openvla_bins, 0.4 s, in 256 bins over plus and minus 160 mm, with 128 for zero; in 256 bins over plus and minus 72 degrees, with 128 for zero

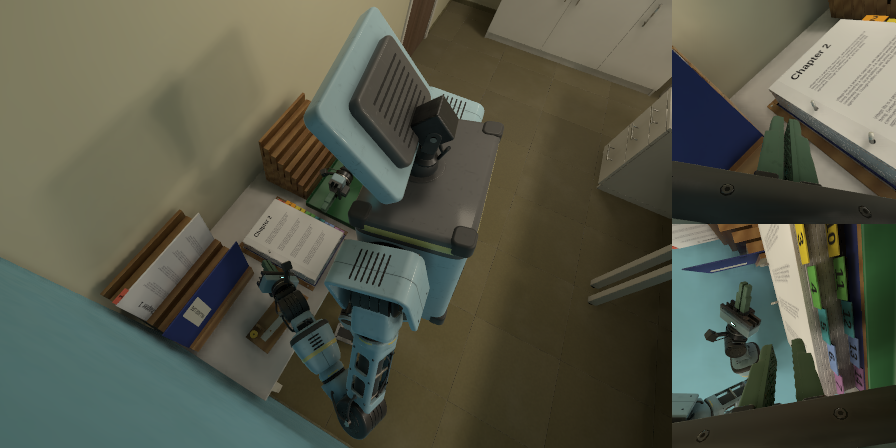R -42 -58 1210, -49 83 -25, 5 32 95, 17. L -224 131 1064, -51 -47 72, 77 13 63, 4. Base. Camera 1126, 6 -48 -87

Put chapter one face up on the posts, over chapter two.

151 106 106 118 131 147 39 128 128 128 128 128 128 16 128 128 128
